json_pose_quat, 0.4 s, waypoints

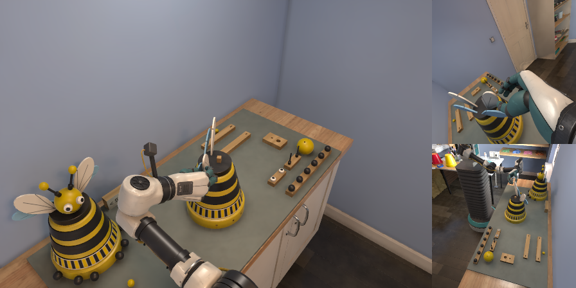R 596 -420 308, 42 -77 -48, -87 -49 2, 16, tips 15 31 124, 24 62 125, 6 62 125, -10 40 66, -21 39 59. Base. Camera 147 39 928, 51 -59 -63, -76 -65 -1
{"arm": {"position": [0.596, -0.420, 0.308], "rotation": [0.263, 0.747, -0.429, 0.434], "gripper": 0.016, "thumb": [0.015, 0.031, 0.124], "index": [0.024, 0.062, 0.125], "middle": [0.006, 0.062, 0.125], "ring": [-0.010, 0.040, 0.066], "little": [-0.021, 0.039, 0.059]}, "base": [0.000, 0.000, 0.000]}

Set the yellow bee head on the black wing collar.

{"arm": {"position": [0.560, -0.428, 0.354], "rotation": [0.282, 0.769, -0.402, 0.410], "thumb": [0.015, 0.030, 0.124], "little": [-0.022, 0.039, 0.059]}}
